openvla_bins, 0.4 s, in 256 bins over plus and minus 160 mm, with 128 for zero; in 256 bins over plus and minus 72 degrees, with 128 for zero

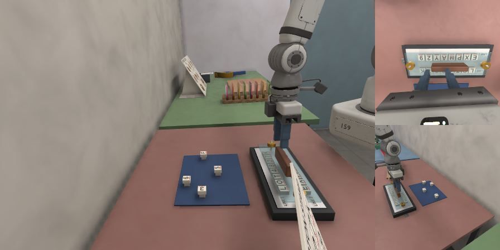R 264 43 620, 9 93 36, -1 36 -93, 38. Base. Camera 397, -9 -93 -37

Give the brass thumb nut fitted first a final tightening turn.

132 114 163 123 66 104 89 128 128 128
